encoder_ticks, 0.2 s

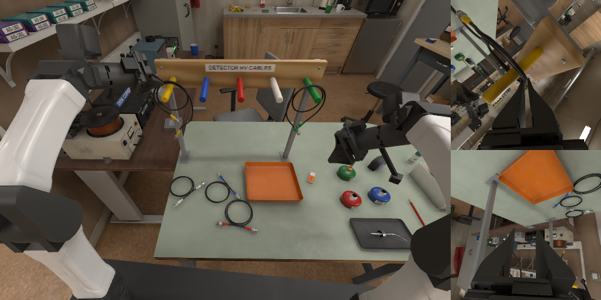R joints -11 12 77 67 53 -52, 457 -300 1064, 44 53 -72, -76 64 1, 33. L joints -6 12 60 41 42 -57, 545 249 1244, 69 -67 -26, 66 44 61, 5. Head 5 46. Camera 34 7 1508, 69 6 -72, 9 -100 0
1922,2185,2918,2808,2646,1454,33,1980,2182,2735,2513,2528,1402,5,2105,2571

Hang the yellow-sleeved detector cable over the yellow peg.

1922,2185,2918,2808,2646,1454,33,1975,2172,2788,2457,2512,1402,0,2105,2571
